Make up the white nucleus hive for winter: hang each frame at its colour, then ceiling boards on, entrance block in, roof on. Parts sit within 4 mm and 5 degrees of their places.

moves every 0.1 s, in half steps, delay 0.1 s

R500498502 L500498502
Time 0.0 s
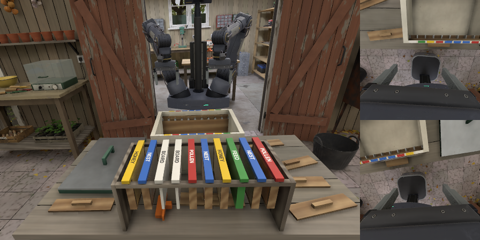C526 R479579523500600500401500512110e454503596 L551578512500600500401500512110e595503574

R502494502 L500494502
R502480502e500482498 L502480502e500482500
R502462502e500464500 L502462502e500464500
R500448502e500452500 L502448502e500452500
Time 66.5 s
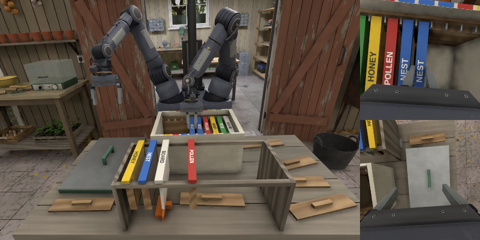C526 R413582461500597474400500504110e437489541 L511621465499594466400500503024e555502491

R522502484500500502460 L502498502500500500503
R539508467498500500460 L502498500
R553512452498500500460
R568516438496500499460 L502496500
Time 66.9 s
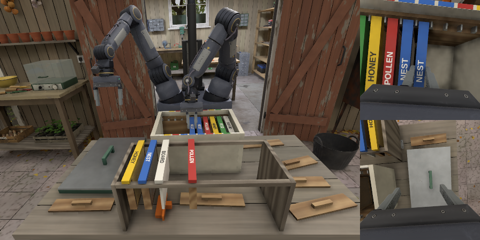C526 R416583457499596473400500504090e437489539 L511621465499594466400500503027e555502491

R575516434496500501464 L502494502
R582518429 L502486502
R580516429496500501500 L502474502
R580518429 L502448500
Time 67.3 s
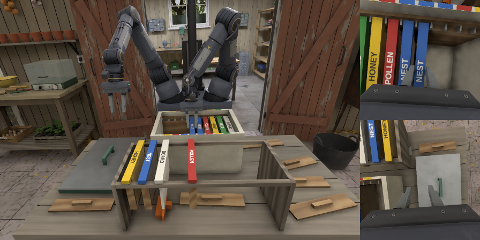C526 R429586446499596472400500504040e437491528 L511621465499594466400500503027e556501492

R580518429496500499500 L504424501
R582518429496498499500 L516414501
R578516430494500501500 L535420499
R578516430 L564440495
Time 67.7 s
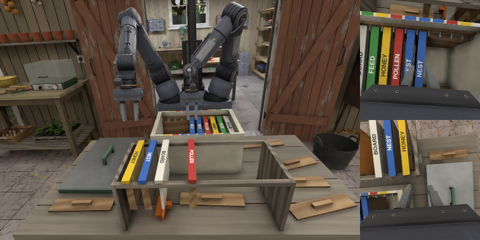C526 R447591429499595470400500504040e442494513 L512607465499594466400500503027e565495498

R577518432496500501500 L588460491502500500500
R572518435496498499500 L604474489
R563514443 L611478488502500500500
R543508460496500499500 L612480490502500498500
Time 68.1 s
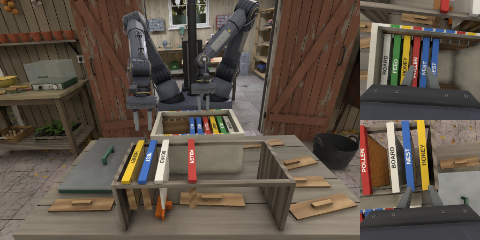C526 R461594416498595467400499504040e450499500 L525598464499594467400500503027e582491509

R529504477 L612480490502500498500
R512500490 L612480490502500498500
L611480488502500500500
L613482488504500499500
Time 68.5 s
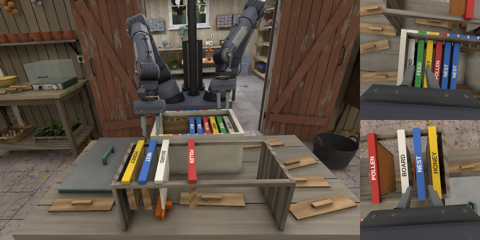C526 R469596408499594466400500503040e454502495 L551593461499595468400500503027e594489524

L611482488
L611480488502500498500
L610480490
L611480488502502498500
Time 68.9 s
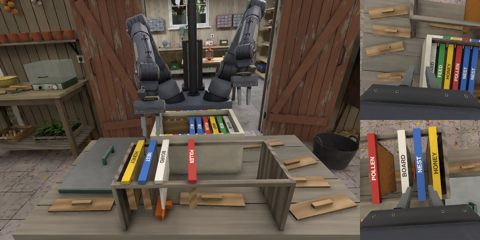C526 R469596408499594466400500503040e454502494 L574590458499596470400500503027e598489535

L613480488
L610480490502500498500
L608480489502500498500
L602482490502500498500
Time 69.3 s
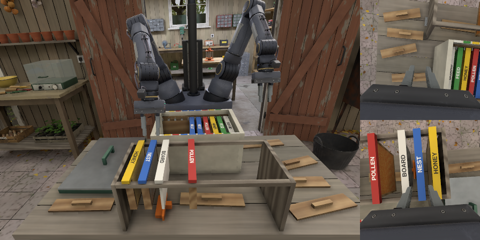C526 R469596408499594466400500503040e454502494 L594586456499596472400500504027e598488539

L592484490502500498500
L569488494502500498500
L544492497
L518494500
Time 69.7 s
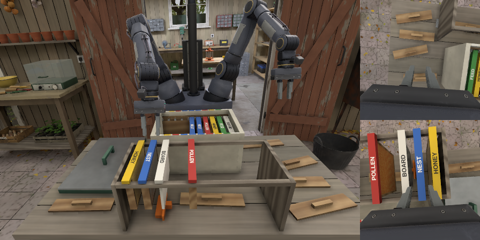C526 R469596408499594466400500503040e454502494 L615583453499596474400500503027e599489536

hold
hold
hold
hold
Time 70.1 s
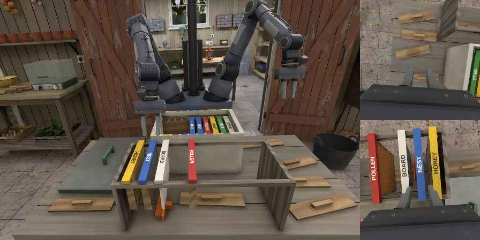C526 R469596408499594466400500503040e454502494 L617582453499597474400500503027e599489536

hold
R497500504
R495500503 L497498504
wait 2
R498498502
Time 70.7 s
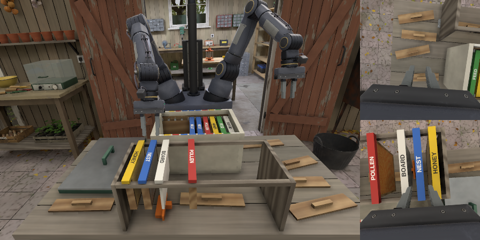C526 R469597408499594466400500503040e454502495 L617582453499597474400500503027e599489536

hold
R499500496
R499506485
R497516465
R494528438
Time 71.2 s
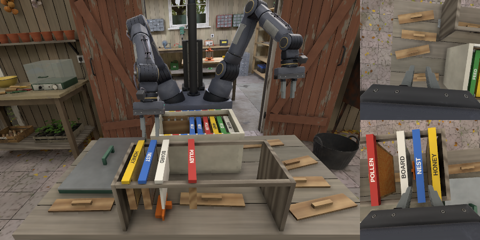C526 R469597407499594466400500503040e454503493 L617582453499597474400500503027e599489536

R495538423500500500492
R497546426
R497542446
R497536473
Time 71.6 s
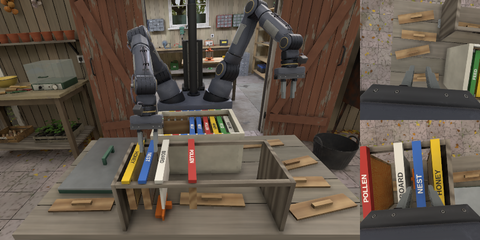C526 R468606391499594466400500503034e456514482 L617582453499597474400500503027e599489536

R498522491
R500510500
hold
R500500502
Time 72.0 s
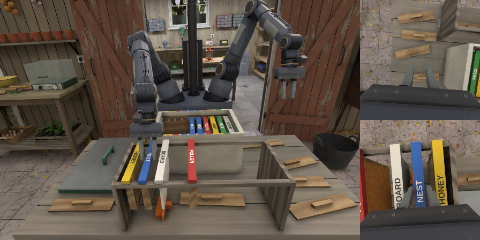C526 R468610389499594466400500503032e456519478 L617582453499597474400500503027e599489536

R500498502500500500468
hold
R500498502
hold
hold
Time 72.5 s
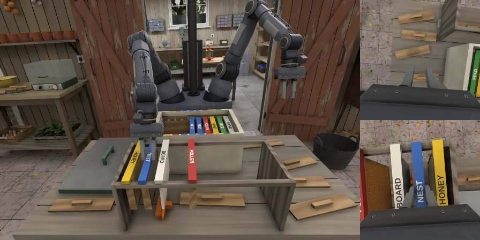C526 R468610389499594466400500503024e456519478 L617582453499597474400500503027e599489536

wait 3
R498488502
R498470502
R500440502
R502416502
R500398502
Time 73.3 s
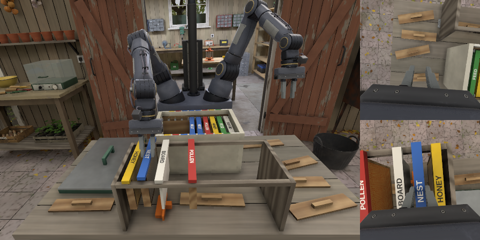C526 R468605389499594466400500503024e456517479 L617582453499597474400500503027e599489536

R500392502
R498384502
R501388504
R503404515
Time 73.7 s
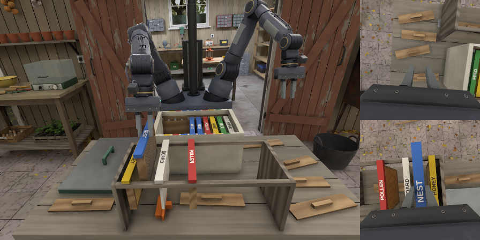C526 R468583389499594466400500503024e456511484 L617582453499597474400500503027e599489536

R512428531
R523456556
R533480580
R540494596
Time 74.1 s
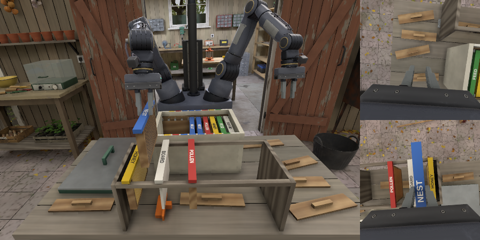C526 R471568394499594466400500503024e457504491 L617582453499597474400500503027e599489536

R544498605
R545500607
R544500605
R544500605
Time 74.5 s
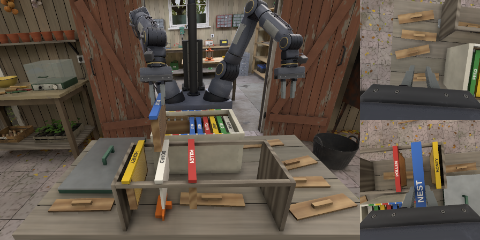C526 R479568415499594465400500503024e455494507 L617582453499597474400500503027e599489536

R546500605
R545500607
R544502605
R544502605
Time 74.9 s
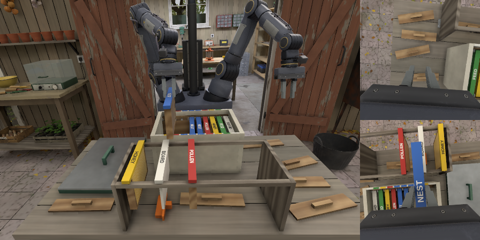C526 R487568433499594465400500503024e453488522 L617582453499597474400500503027e599489536

R544506605
R542512596
R534520582
R524520560
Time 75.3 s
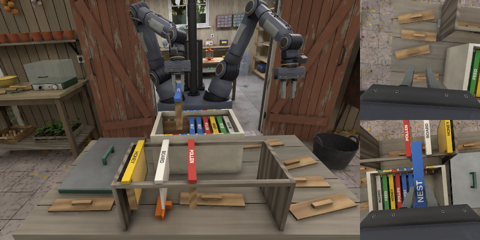C526 R497570456499594465400500504024e450486532 L617582453499597474400500503027e599489536

R514514540
R506506520
hold
R500498502
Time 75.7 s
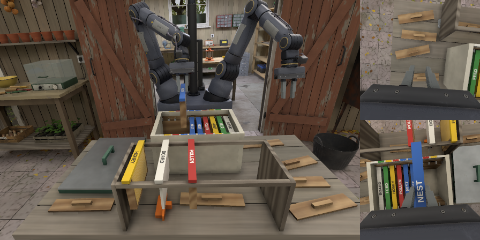C526 R501573465499594466400500503024e450486534 L617582453499597474400500503027e599489536

hold
R500500502
R498512502
R497528504
R497556504
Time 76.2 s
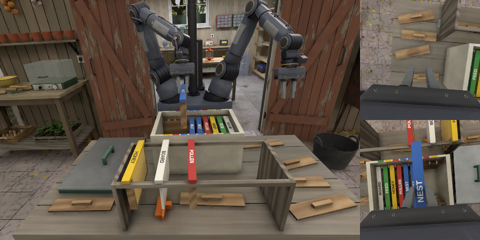C526 R501575465499594466400500503024e450486534 L617582453499597474400500503027e599489536

R497582504
R497604504
R498612502
R500610502
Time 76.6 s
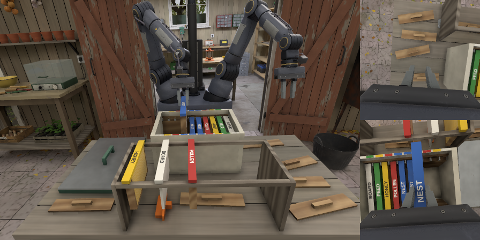C526 R501593465499594466400500503024e456486526 L617582453499597474400500503027e599489536

R499608504
R499586504
R499566504e569520461
R500546502e554516474 L498498502
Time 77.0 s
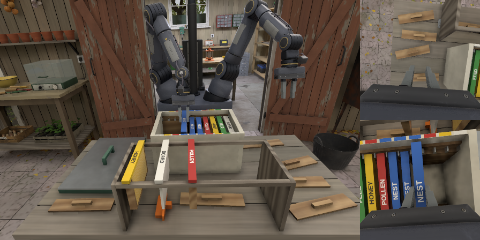C526 R501613465499594466400500503024e472490514 L617582453499597474400500503027e599489536

R497532504e544514484
R499522504e537510491
R501518504e532508492
hold
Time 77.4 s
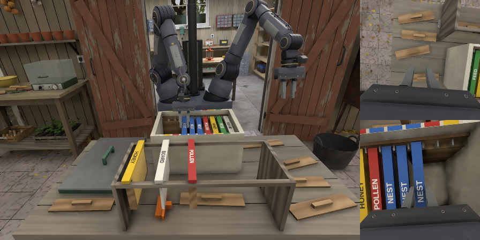C526 R501620465499594466400500503024e482493510 L617582453499597474400500503027e599489536

R498504502
hold
R498498502
R500498502500500500510
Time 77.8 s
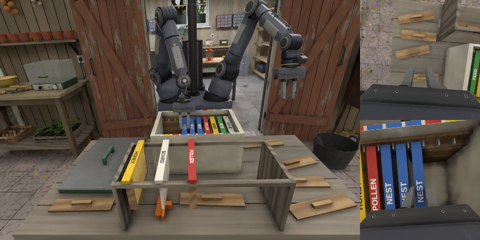C526 R501621465499594466400500503024e485493509 L617582453499597474400500503027e599489536

R500498502500500500503
R498498502
hold
hold
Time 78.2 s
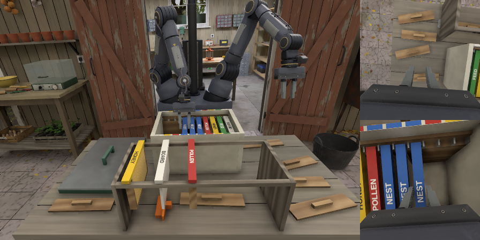C526 R501621465498594466400500504031e485493509 L617582453499597474400500503027e599489536

R500498502
R500494502
R498486502
R498476502
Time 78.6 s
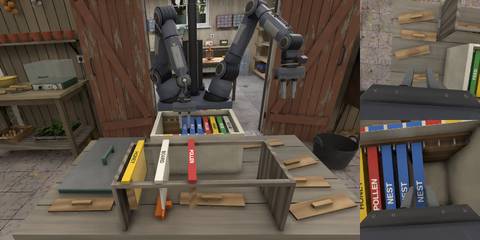C526 R501620465498594466400500503027e484493509 L617582453499597474400500503027e599489536

R498452502
R498428500498500500513
R500418490
R501422474
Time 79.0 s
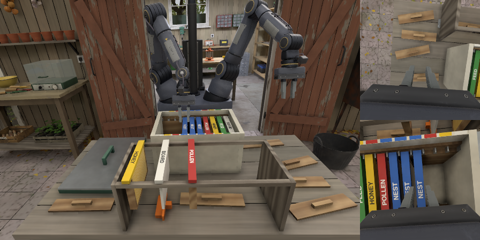C526 R501609465499594465400500503027e472490513 L617582453499597474400500503027e599489536

R505444444
R507464418
R508482402
R507490393
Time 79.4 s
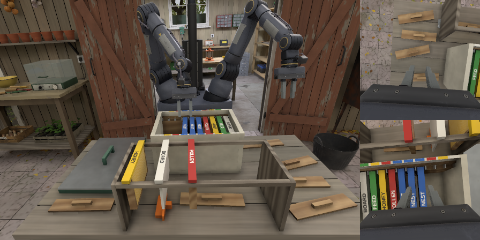C526 R503599452499594466400500503040e464489514 L617582453499597474400500503027e600489535

R508492391500498500500
R507494393
R508492391
R510492392
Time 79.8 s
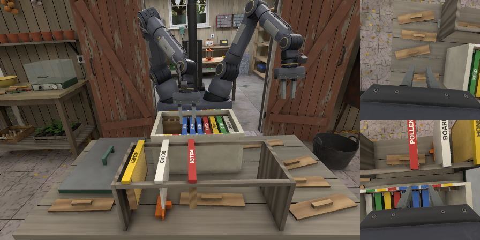C526 R505598430499594466400500503040e466496501 L617582453499597474400500503027e599489536

R508492400
R505494413
R505494438
R502496462
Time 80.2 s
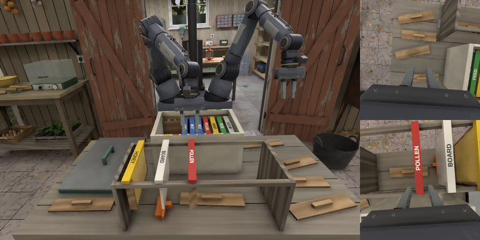C526 R506597410499594466400500503040e469505489 L617582453499597474400500503027e599489536

R501496484
hold
hold
hold
R498504489
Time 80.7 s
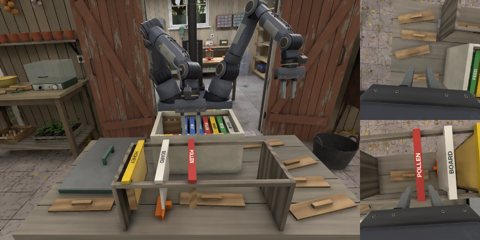C526 R507596406499594466400500503040e470508486 L617582453499597474400500503027e599489536

R497512475
R496524448
R494534429500502500492
R494542427
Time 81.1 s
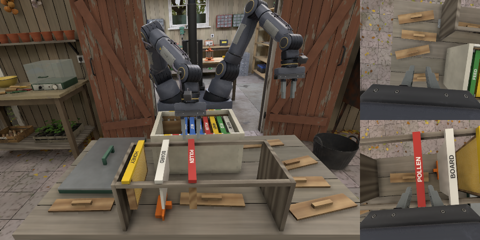C526 R507599401499594466400500503040e471512482 L617582453499597474400500503027e599489536

R496546440
R497540465498500498500
R497530485
R498514498498500500500
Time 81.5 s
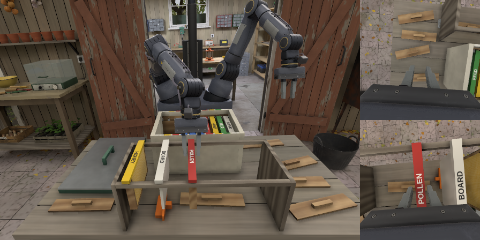C526 R506607388498594467400499504035e474524474 L617582453499597474400500503027e599489536

hold
hold
R498498502500500500468
hold
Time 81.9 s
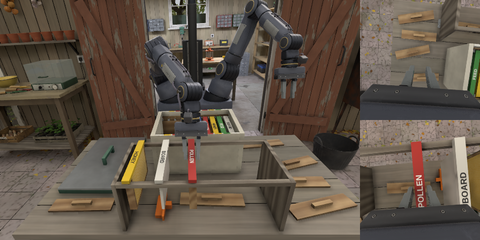C526 R506610387499594466400500504032e475526473 L617582453499597474400500503027e599489536

hold
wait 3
R498484502
R498466502
R500432502
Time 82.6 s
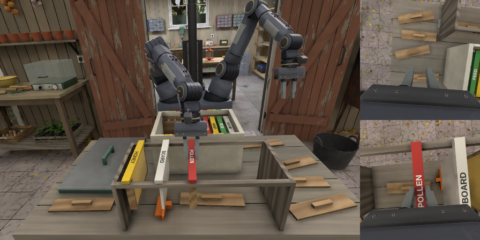C526 R506610387499594466400500504025e475526473 L617582453499597474400500503027e599489536

R499406504e489474516
R500386502
R498382502
R500378502
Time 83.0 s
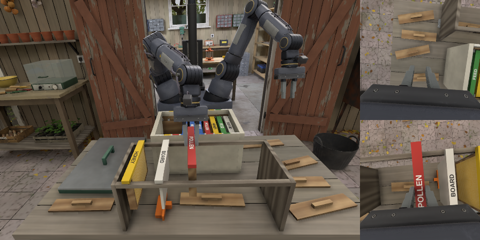C526 R506594387498594466400500504025e473521476 L617582453499597474400500503027e599489536

R498386508498500500500
R495410525
R490434547
R484464578
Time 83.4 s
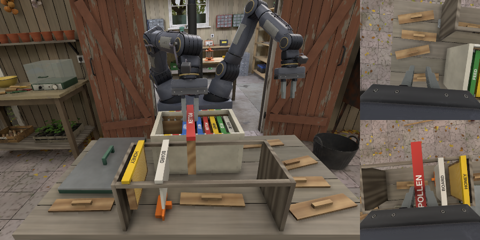C526 R506572389499594466400500504025e473515480 L617582453499597474400500503027e599489536

R479486602
R476498618
R478500620
R478500620
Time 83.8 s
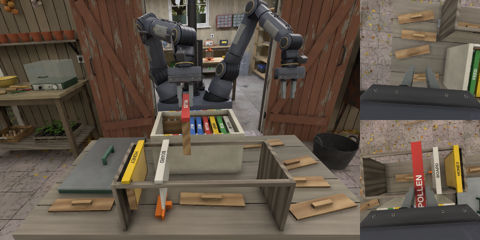C526 R503568408499594465400500504025e464500495 L617582453499597474400500503027e599489536

R478498618
R478500620
R479500622
R478500618
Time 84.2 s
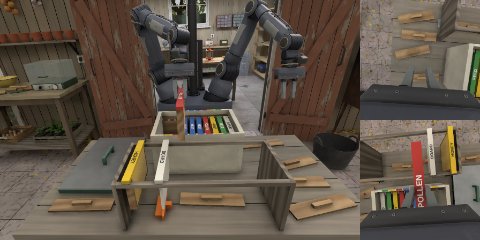C526 R499568429499594465400500504025e455491514 L617582453499597474400500503027e599489536

R478502620
R480512610
R482520598
R488520569
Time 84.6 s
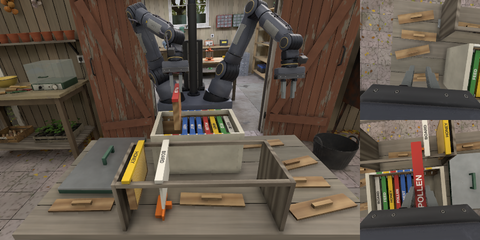C526 R494569453499594465400500504025e447487532 L617582453499597474400500503027e599489536

R493514545
R498506522
hold
R500496502
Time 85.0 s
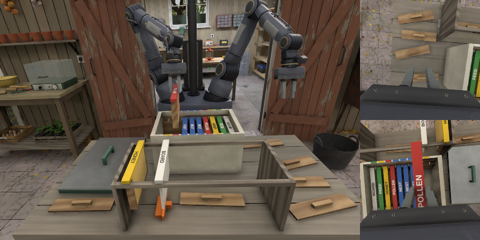C526 R492574465499594466400500504025e444487538 L617582453499597474400500503027e599489536

hold
R498498502
R498510502
R498526502
R498554502
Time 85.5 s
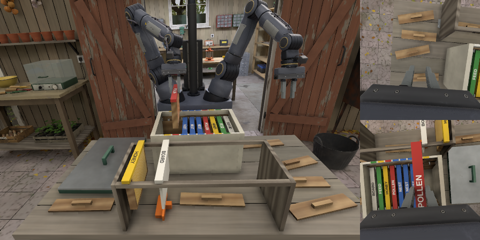C526 R492575465499594466400500504025e444487538 L617582453499597474400500503027e599489536

R497580504
R499602504
R499608504
R499614504
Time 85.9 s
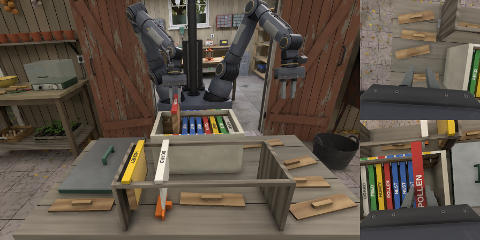C526 R492590465499594465400500504025e448487530 L617582453499597474400500503027e599489536

R499604504
R499588506e560520425
R499566506e553520441
R499544504e543516460
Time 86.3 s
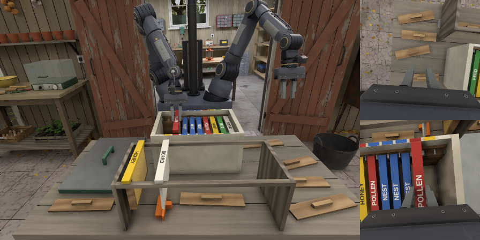C526 R492612465499594465400500503025e461490513 L617582453499597474400500503027e599489536

R499530504e536512475
R499522504e526510481
R501518504e522510484
R501510504e512506492
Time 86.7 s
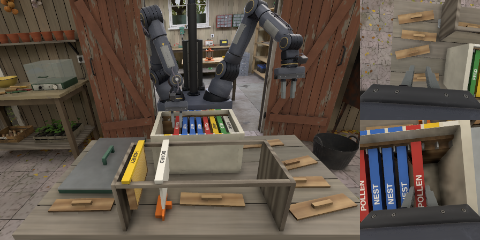C526 R492619465499594466400500504025e469493506 L617582453499597474400500503027e599489536

Re504502499
hold
R498496502
hold
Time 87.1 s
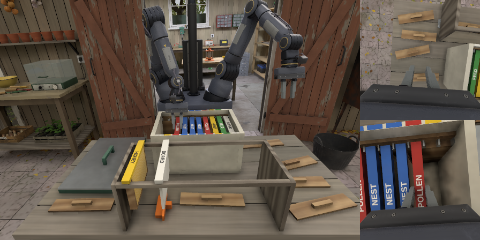C526 R492621466499594466400500504025e470494505 L617582453499597474400500503027e599489536

hold
R500498502500500500510
R500498502500500500503
hold
hold
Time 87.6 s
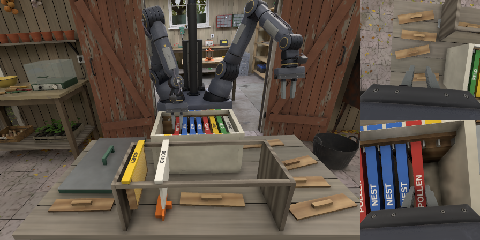C526 R492621465499594466400500504025e470494505 L617582453499597474400500503027e599489536

hold
hold
R498496502
R498486502
